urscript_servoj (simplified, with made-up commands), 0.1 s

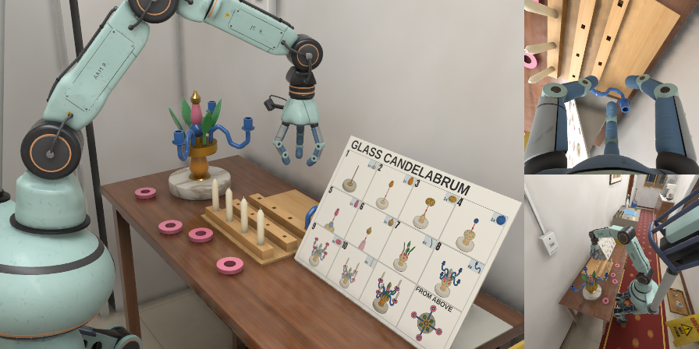R joints 32 23 85 7 64 -14, 440 -269 178, -2 2 -100, 94 -34 -3, 46, tips 0 -31 147, 27 16 146, -27 16 146. Torso joints 175. Base. Camera -538 -1146 669, 65 66 -38, 71 -70 -1
servoj([0.5524, 0.4005, 1.4903, 0.1142, 1.1222, -0.2499])
rq_move(172)
set_thumb([0.000, -0.031, 0.147])
set_index([0.027, 0.016, 0.146])
set_middle([-0.027, 0.016, 0.146])
set_torso([0.175])
set_base([0.000, 0.000, 0.0000])

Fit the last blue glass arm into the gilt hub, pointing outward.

servoj([0.5914, 0.5368, 1.3052, 0.1119, 1.1754, -0.2724])
set_index([0.027, 0.015, 0.146])
set_base([0.000, 0.000, -0.0002])
